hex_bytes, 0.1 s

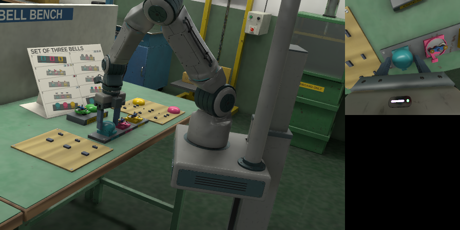R -156 552 1404, 0 100 0, 64 0 77, 67. Base. Camera 595, 5 32 94, 99 -15 0

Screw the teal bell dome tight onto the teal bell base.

8008008007FD7FF566652800800800
